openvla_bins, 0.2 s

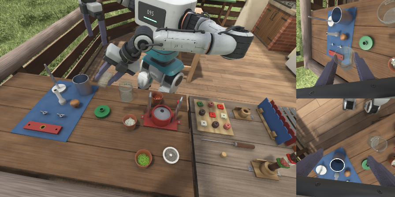R -274 -327 727, -6 67 74, 71 55 -44, 128. L -190 -82 581, -68 41 61, 73 35 59, 47. Base. Camera 670, 6 -67 -74

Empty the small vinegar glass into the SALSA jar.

128 128 128 128 128 128 255 123 160 98 152 104 106 64 128 128 128
